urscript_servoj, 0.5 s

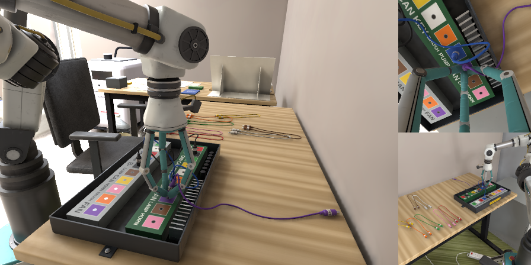R joints 59 120 -55 121 -75 73 -73, 327 -487 52, 0 0 -100, -20 -98 0, 4, tips 0 -10 199, 6 9 199, -4 2 199. Torso joints 151. Base. Camera 187 -887 346, 44 82 -36, 89 -46 2
servoj([1.0257, 2.1014, -0.9562, 2.1055, -1.3052, 1.2786, -1.2828])
rq_move(249)
set_thumb([0.000, -0.010, 0.199])
set_index([0.006, 0.009, 0.199])
set_middle([-0.004, 0.002, 0.199])
set_torso([0.151])
set_base([0.000, 0.000, 0.0000])

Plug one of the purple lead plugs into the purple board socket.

servoj([1.0505, 2.1099, -0.9529, 2.1083, -1.2959, 1.3002, -1.2889])
rq_move(221)
set_thumb([0.000, -0.019, 0.200])
set_index([0.016, 0.009, 0.200])
set_middle([-0.015, 0.009, 0.199])
set_torso([0.150])
set_base([0.000, 0.000, 0.0001])
